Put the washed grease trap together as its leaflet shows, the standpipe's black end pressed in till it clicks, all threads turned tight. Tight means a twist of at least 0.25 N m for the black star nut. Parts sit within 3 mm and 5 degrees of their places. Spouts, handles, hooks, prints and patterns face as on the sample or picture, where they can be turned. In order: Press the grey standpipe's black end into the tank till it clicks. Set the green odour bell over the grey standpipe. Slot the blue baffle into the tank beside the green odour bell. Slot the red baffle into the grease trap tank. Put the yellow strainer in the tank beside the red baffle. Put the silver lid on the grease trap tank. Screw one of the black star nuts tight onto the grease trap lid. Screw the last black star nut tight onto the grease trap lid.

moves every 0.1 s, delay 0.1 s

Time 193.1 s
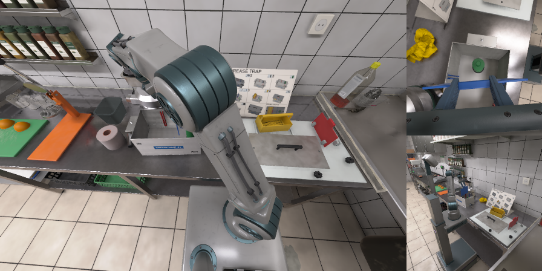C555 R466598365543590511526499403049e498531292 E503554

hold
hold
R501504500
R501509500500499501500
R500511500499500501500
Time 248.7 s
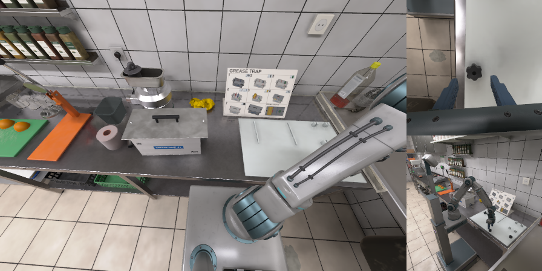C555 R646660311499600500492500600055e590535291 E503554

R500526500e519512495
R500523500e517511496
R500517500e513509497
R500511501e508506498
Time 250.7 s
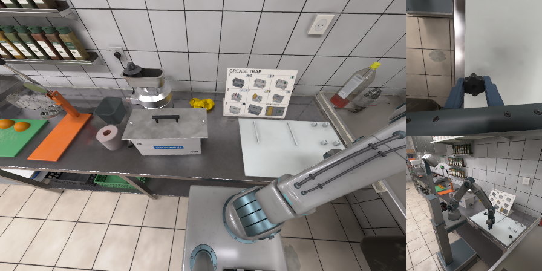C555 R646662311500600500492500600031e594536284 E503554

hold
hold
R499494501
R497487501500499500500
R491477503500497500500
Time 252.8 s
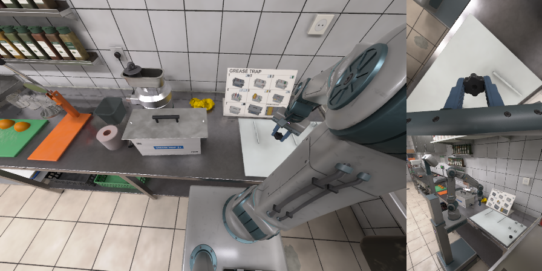C555 R579622337500600500431500572031e543516271 E503554

R451489520500487501500
R451491520500487500500
R450492520500487500500
R450492519500487501500
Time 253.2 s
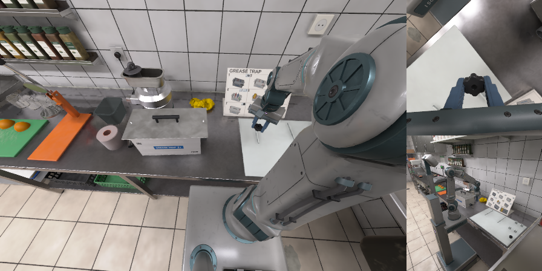C555 R557618345500600499418500557031e540516270 E503554

R450492519500486501500
R450494519500486501500
R450495520500487500500
R450496520500487500500
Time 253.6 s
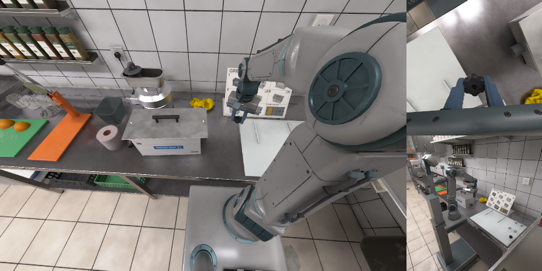C555 R535615353500600499408500539031e541517275 E503554

R450497520500487501500
R451498519500488501500
R453500518501490501500e507510534
R460504515501493500500e505511532
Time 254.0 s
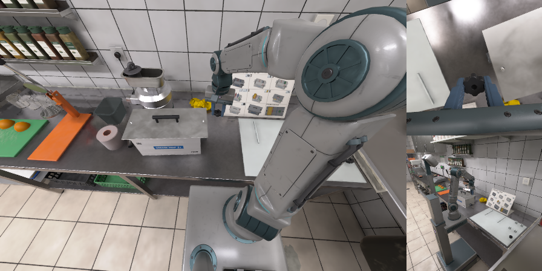C555 R514613361500600498402500521031e543519287 E503554

R471507512500496500500e501509526
R484509507
R495509502
R500505500
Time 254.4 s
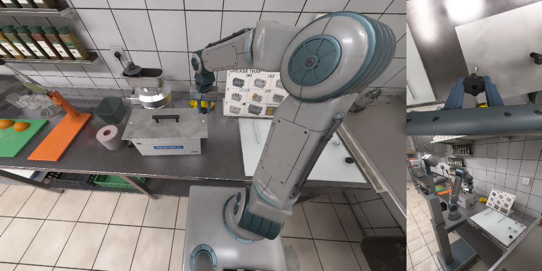C555 R501616366500600498401500514031e545523298 E503554

R500501500
R500500500
hold
R501501500
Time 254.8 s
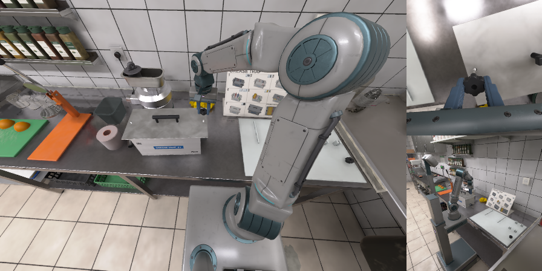C555 R500617366500600498401500514031e544523299 E503554

R501506500
R500513500
R500520500500500501500
R500524499
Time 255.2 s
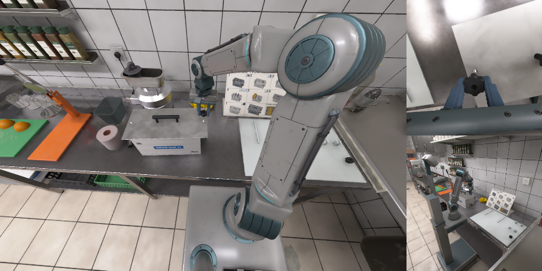C555 R500621366500600499401500514031e545524300 E503554

R501520499
R500514500
R500509500
R501507500
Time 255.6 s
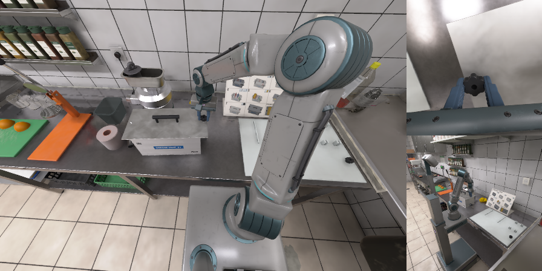C555 R500629366499600498401499514031e545526304 E503554

R501504499
hold
hold
R501502500500500500508
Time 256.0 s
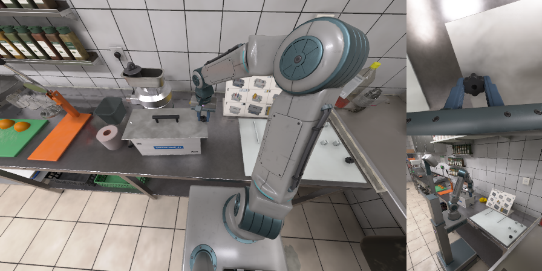C555 R500630366499600499401499514031e545526305 E503554

R501501500500502500500
R501501500500513500500
R501501500500528500500
R501501500501541500500
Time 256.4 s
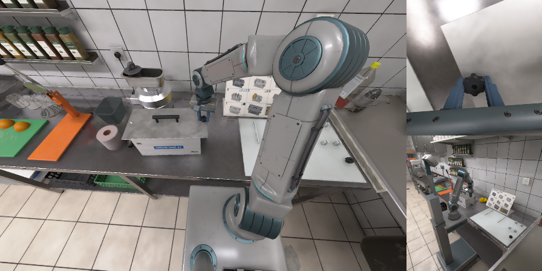C555 R500630366499600499404499527032e545526305 E503554

R501501500501550500500
R501501500500555500500
R501501500500556500500
R501501500501556500500
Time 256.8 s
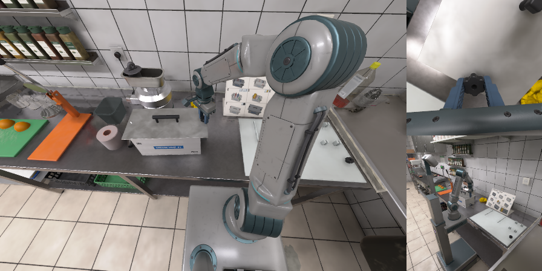C555 R500630366499600500447500585032e540524303 E503554

R501501500501556500500
R501501500501556500500
R501501500501556500500
R501501500501556500500
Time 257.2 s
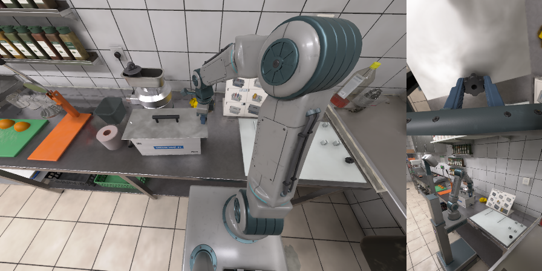C555 R501630366500600500526500597032e536524300 E503554

R500501500501556500500
R500501500501555500500
R500501500501555500500
R500501500500556500500
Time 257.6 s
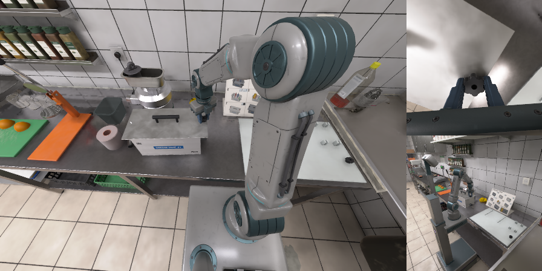C555 R500630366501600500588499548032e533523299 E503554

R500501500500556500500
R500501500500556500500
R501501500500556500500
R501501500500556500500
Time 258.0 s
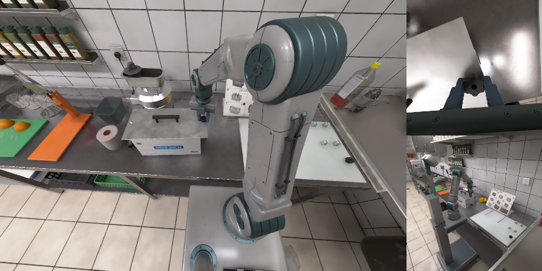C555 R500630366501600499595499468032e530523298 E503554

R501501500500556500500
R501501500500556500500
R501501500500555500500
R501501500500555500500
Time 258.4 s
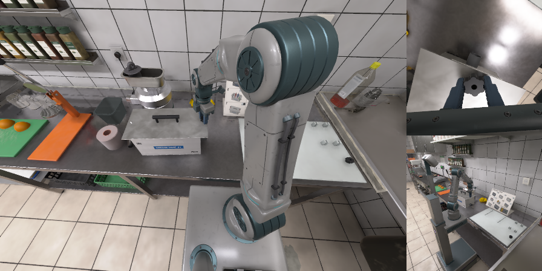C555 R500630366501600499541499409032e527523297 E503554

R501501500500556500500
R501501500500556500500
R501501500500555500500
R501501500500547500500
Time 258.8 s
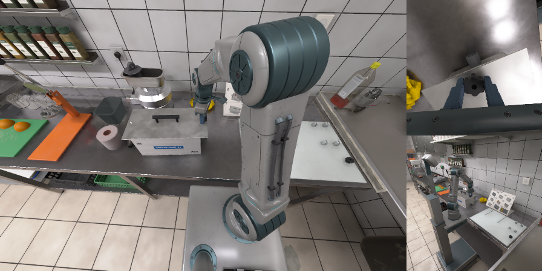C555 R500630366500600498462499407032e524523296 E503554

R501501500500536500500
R501501500500521500500
hold
hold
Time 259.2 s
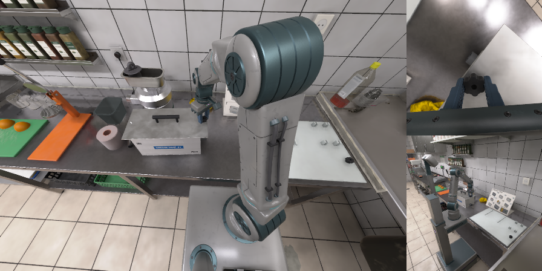C555 R500630366500600498426499432032e522524296 E503554

hold
R501501500500500500512
hold
hold
hold
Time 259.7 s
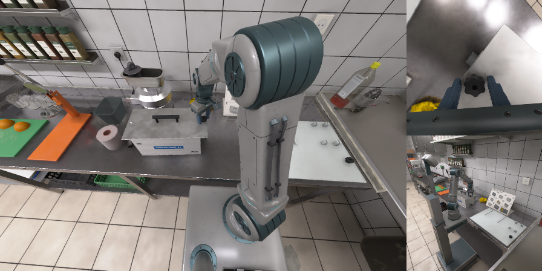C555 R500630366500600498426499432044e522524296 E503554

R500499499500493500500
R501500499501480500500
R501500499501467500500
R500500500500456500500
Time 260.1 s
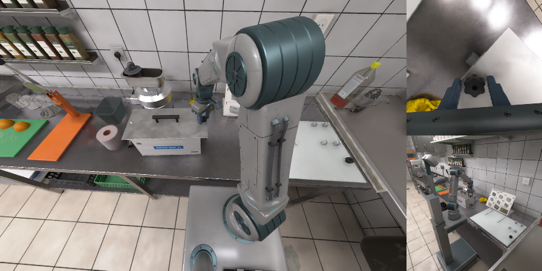C555 R501630366500600499436499423044e523523296 E503554

R500500501500449500500
R500500500500447500500
R501500500500447500500
R500500500500447500500
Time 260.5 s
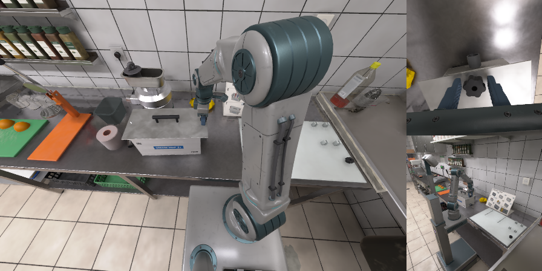C555 R500630366500600499502499400044e525523296 E503554

R500500500500446500500
R500500500500446500500
R501500500500447500500
R500500500500447500500
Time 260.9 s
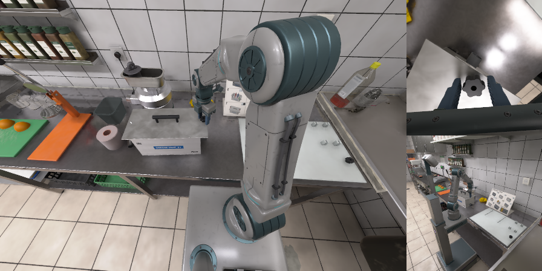C555 R500630366500600499573499432044e528523298 E503554

R500500500500447500500
R500500500500447499500
R500500500500447499500
R500500500500447500500
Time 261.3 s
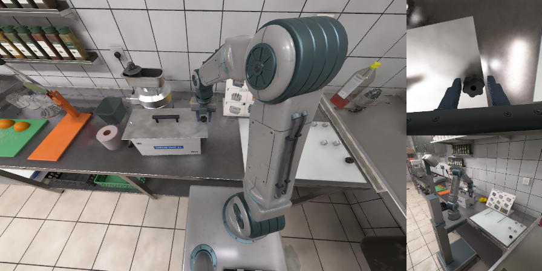C555 R501630366501600500600499503044e530523298 E503554

R500500500500447500500
R500500500500447500500
R500500500500446500500
R500500500500446500500
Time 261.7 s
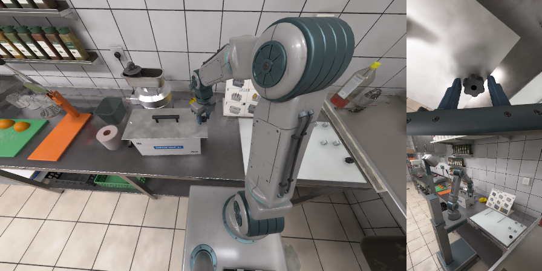C555 R500630366500600500568500574044e533523299 E503554

R501499500500447499500
R500499500500447499500
R500500500500447500500
R500500500500447500500
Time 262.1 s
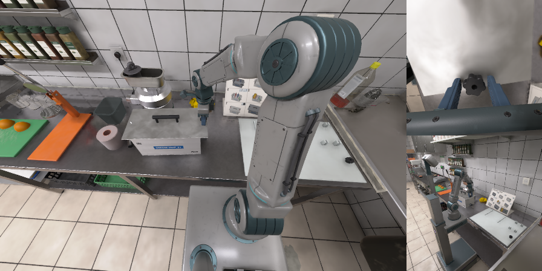C555 R501630366500600500495500600044e536524300 E503554

R500500500500447500500e513503506
R500500500500447500500
R501500501500452500500
R500500500500460500500
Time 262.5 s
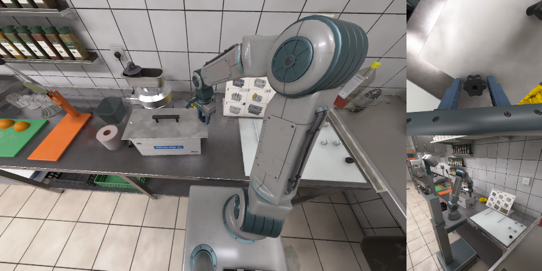C555 R501630366499600500425499567044e542525303 E503554

R499500499500473500500
R500500500500487500500
hold
hold
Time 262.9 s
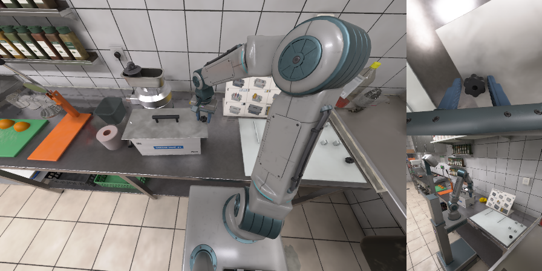C555 R500630366499600500405499530044e544525304 E503554

R500500500500501500485
hold
hold
hold
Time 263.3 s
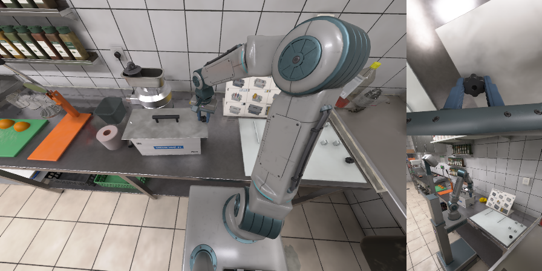C555 R500630366499600500405499530032e544525304 E503554

R501500499500507500500
R501500499500520500500
R501500499500533500500
R501500499500545500500
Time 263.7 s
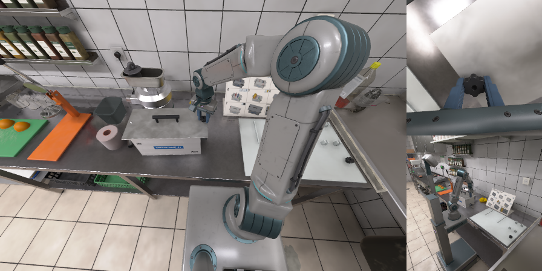C555 R500630366499600500412499548032e543525303 E503554

R501500500500551500500
R501500500500553500500
R501500500500554500500
R501500500500554500500
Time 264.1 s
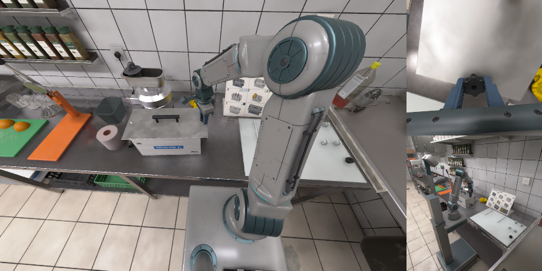C555 R501630366500600500468500595032e539524302 E503554

R500500500500553500500
R500500500500553500500
R501500500500553501500
R501500500500553500500
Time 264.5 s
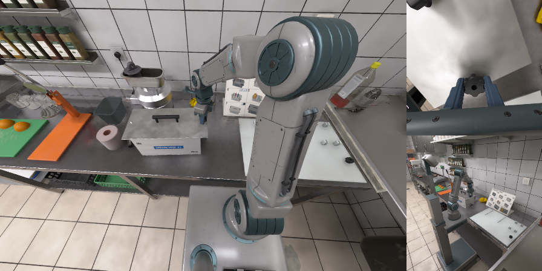C555 R500630366501600500545500589032e535524300 E503554

R501500500500553500500
R501500500500553500500
R501500500500553500500
R501500500500553500500
